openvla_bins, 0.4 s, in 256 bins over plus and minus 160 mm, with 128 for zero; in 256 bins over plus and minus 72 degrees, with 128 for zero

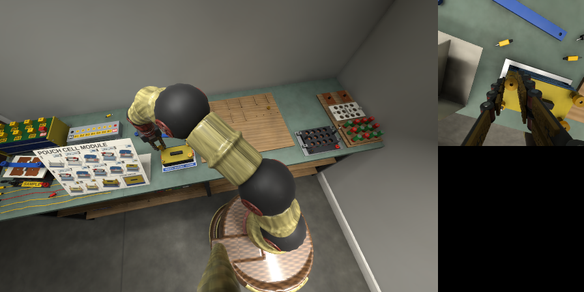R -324 3 915, 0 45 89, 84 -48 25, 22. Camera 942, 1 -45 -89

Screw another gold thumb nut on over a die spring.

129 128 129 128 128 128 32
